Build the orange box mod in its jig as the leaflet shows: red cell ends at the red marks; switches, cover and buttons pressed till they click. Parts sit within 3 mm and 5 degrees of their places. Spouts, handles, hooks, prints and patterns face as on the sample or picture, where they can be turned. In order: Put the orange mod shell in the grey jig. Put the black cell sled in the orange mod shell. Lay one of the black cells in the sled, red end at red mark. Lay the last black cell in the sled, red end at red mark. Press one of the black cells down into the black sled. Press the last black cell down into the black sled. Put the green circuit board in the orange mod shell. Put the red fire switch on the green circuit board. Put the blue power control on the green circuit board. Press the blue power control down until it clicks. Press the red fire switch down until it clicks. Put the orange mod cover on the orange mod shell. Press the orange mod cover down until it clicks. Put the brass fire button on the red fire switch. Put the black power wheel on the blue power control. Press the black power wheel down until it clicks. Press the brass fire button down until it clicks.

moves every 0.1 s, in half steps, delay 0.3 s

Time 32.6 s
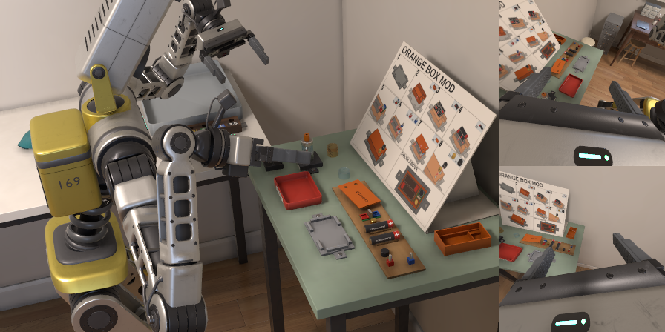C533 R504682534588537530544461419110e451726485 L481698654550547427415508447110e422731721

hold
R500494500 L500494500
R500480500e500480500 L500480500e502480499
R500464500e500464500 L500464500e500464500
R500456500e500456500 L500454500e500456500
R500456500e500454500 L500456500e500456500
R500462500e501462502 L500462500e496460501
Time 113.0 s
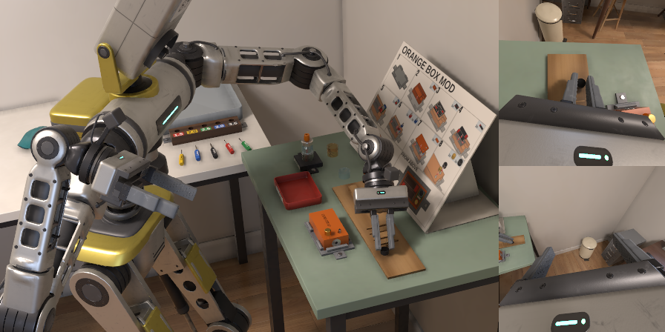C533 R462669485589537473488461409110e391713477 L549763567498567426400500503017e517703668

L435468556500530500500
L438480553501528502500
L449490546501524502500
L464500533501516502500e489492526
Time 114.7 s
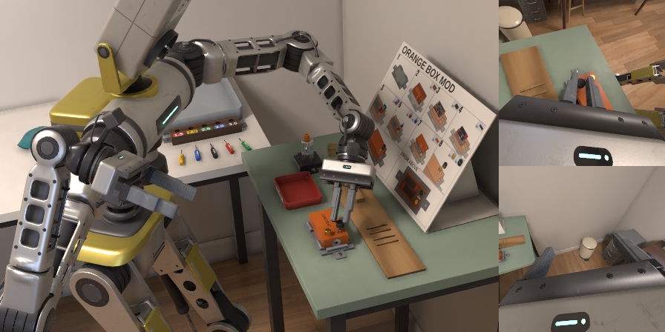C533 R462669485589537473488461409110e391713477 L526756579474567430406500535017e513701681

hold
L500502500500500500510
L500502500500500500508
hold
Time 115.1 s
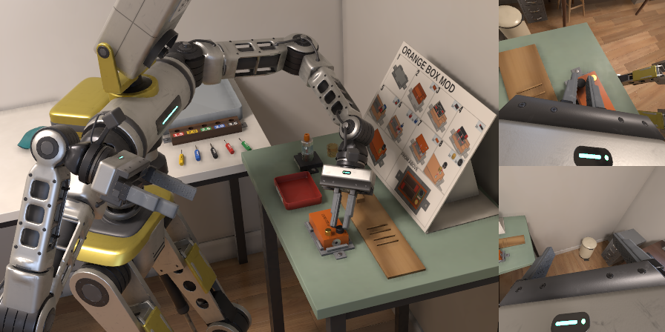C533 R462669485589537473488461409110e391713477 L526758579474567430406500535017e513701681

L500500500
hold
hold
hold
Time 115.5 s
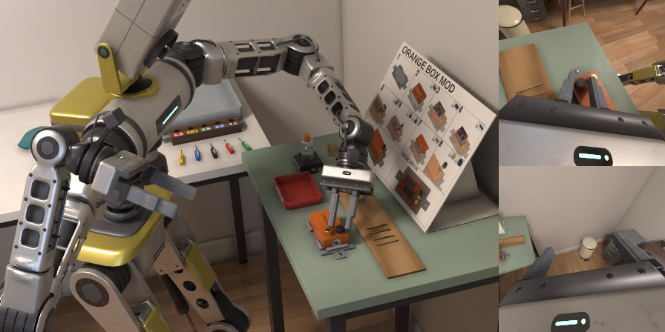C533 R462669485589537473488461409110e391713477 L526759579474567430406500535027e513702681

hold
L500490500
L500482500502500499500
L500484500512500497500
L500494500523500492476
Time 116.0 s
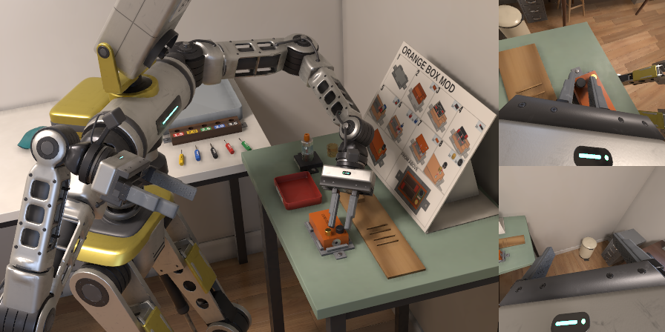C533 R462669485589537473488461409110e391713477 L526758579474567430406500535025e513701681

L500498500528500488500
L501500502530500489500
L501500502530500489500
Re500498500 L501502502532500489500e515454456
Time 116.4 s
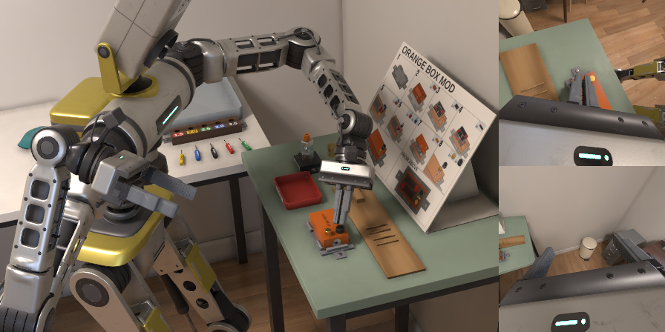C533 R462669485589537472488461409110e391713477 L526756579478578441406500535000e515694677

L501502502532500487500
L501502502530500487500
L501504504530500489500
L503504503532500489500
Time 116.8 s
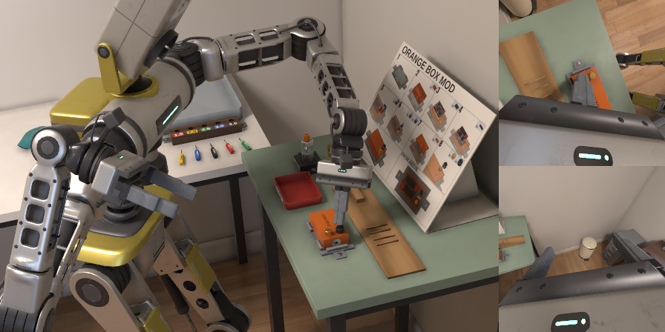C533 R462669485589537472488461409110e391713477 L527756580486591461406500534000e518685668

L501504504532502487500
L501504502530500487500
L501506502526500490500
L501510502521500492500
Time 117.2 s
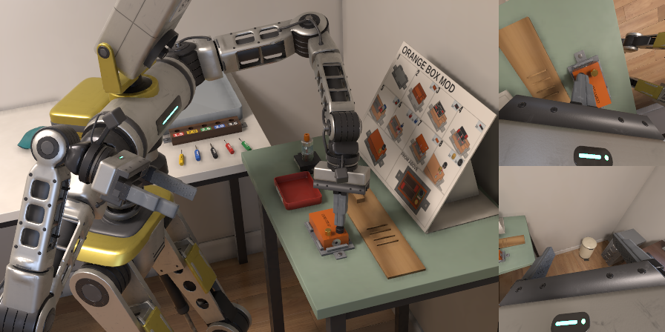C533 R462669485589537472488461409110e391713477 L527757580494599484406500535000e520679656

L499520502512500497500
L497530503504500499500
L495536505
L494546508
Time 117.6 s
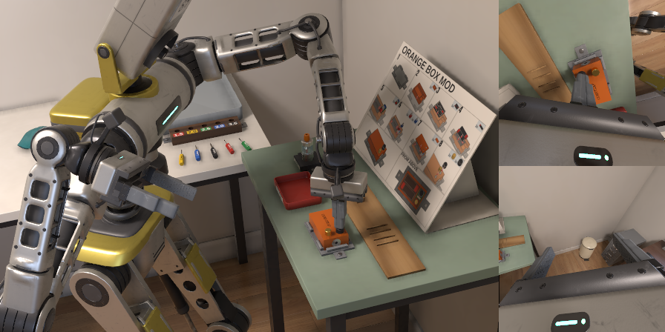C533 R462669485589537472488461409110e391713477 L527759581500600499406500535000e520677648

L494546508
hold
hold
hold
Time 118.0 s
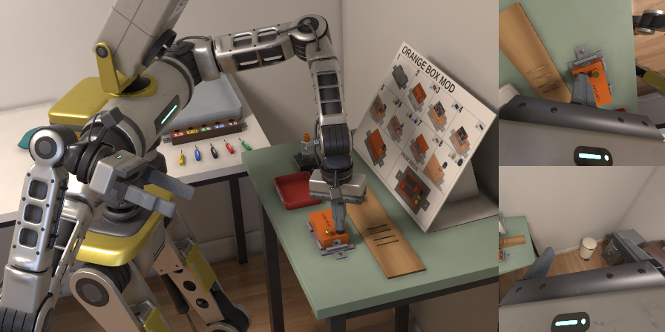C533 R461669485589537472488461409110e391714477 L527760581502600499406502534000e520677648

L497518505
L496494501e498488499
L476490494
L455494488
L464512491
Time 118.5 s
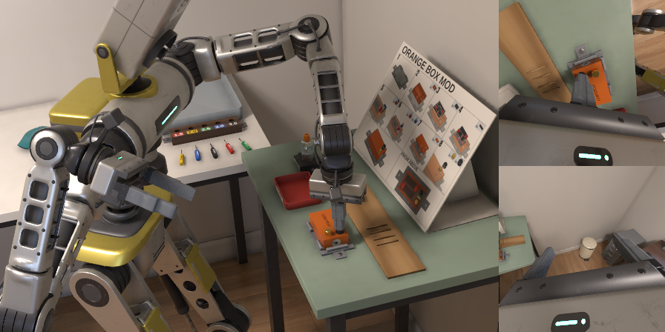C533 R462670485589537472488461409110e391714477 L527759581500600500406500535000e520676647

L485528500
L493534506
L494544508
L494546508
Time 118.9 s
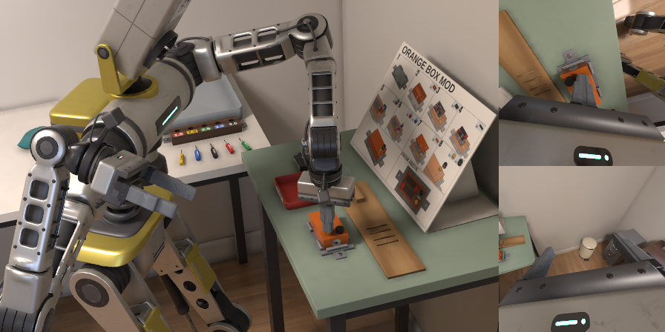C533 R462669485589537473488461409110e391713477 L520759579501600499406501535000e520675645

hold
hold
L497510505
L501478502502500506500
L503454503488500508500
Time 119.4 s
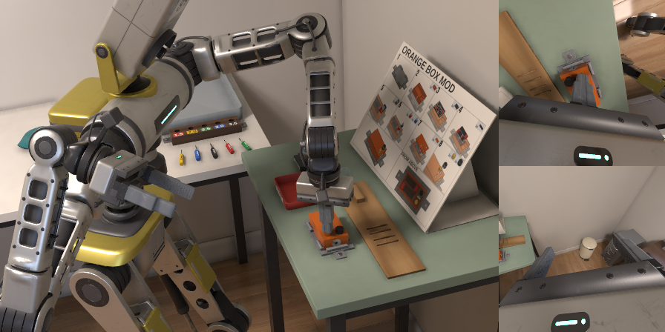C533 R461669485589537472488461409110e391714477 L520760579502600498406502534000e520676646

L505442509474500510540
L507450517466500512540
L510458520465500514540
L509464524465500514540
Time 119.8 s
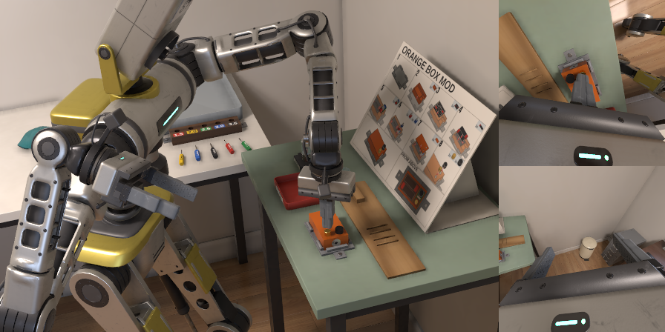C533 R462669485589537473488461409110e391713476 L520753580497600493406500535003e519674654

L509466524465500514500
L509472524465502514500
L511478524468502513500e474524570
L508488521477500508500
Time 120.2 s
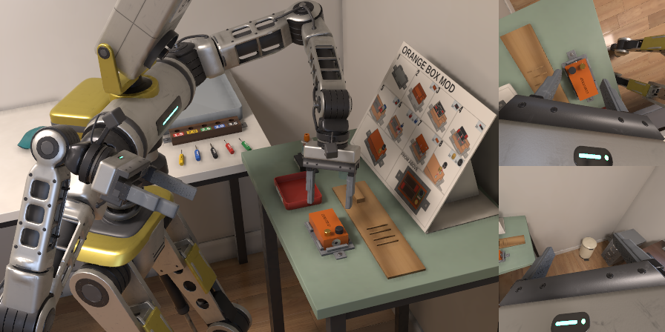C533 R462669485589537473488461409110e391713477 L522744585488593466406500534080e515678675

L506494515485498504500
hold
hold
hold
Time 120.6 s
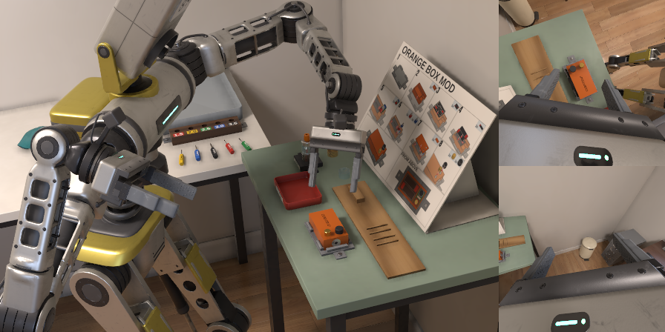C533 R462669485589537473488461409110e391713477 L524740590481583447406501535080e511683687

hold
hold
hold
hold
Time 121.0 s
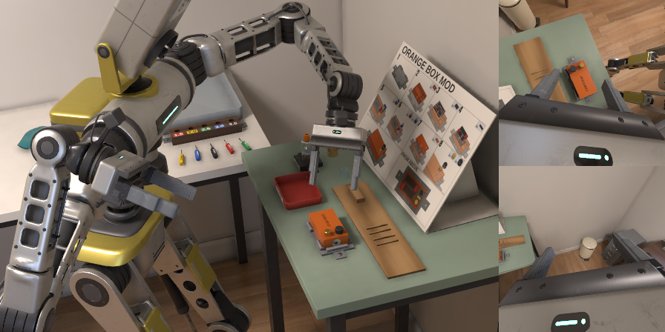C533 R462669485589537473488461409110e391713477 L524739590481582446406501534080e511683687

hold
hold
hold
hold
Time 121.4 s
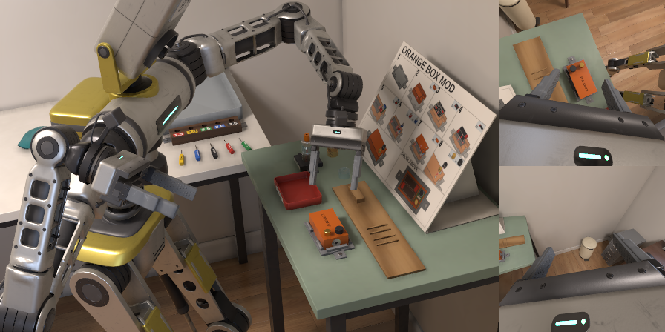C533 R462669485589537473488461409110e391713477 L524739590481582446406501534080e511683687

hold
hold
hold
hold
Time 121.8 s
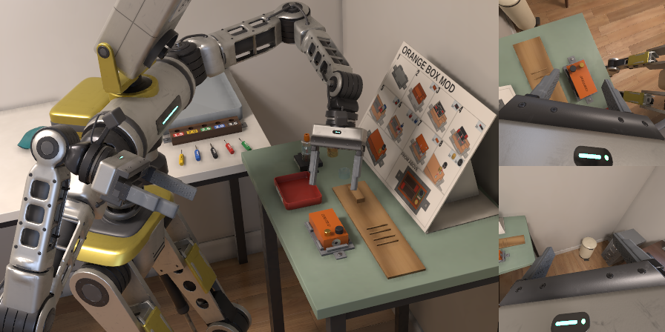C533 R462669485589537473488461409110e391713477 L524739590481582446406501534080e511683687

done
